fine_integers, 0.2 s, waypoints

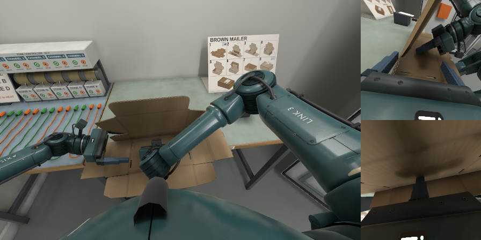R 423 25 868, 73 0 -69, 1 100 0, 0. L 418 137 911, 0 -97 -24, -100 0 -1, 110. Base. Head -8 46. Camera 106 -12 1333, 69 -10 -71, -15 -99 0
42311,2539,86806,117,23289,11,0,41836,13735,91105,13803,-13923,10981,11000,0,0,0,-1483,7978

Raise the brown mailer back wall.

42130,2281,85356,-69,24340,430,44,44412,13675,90873,14035,-14055,10704,11000,-24,-3,-3,-1482,7972
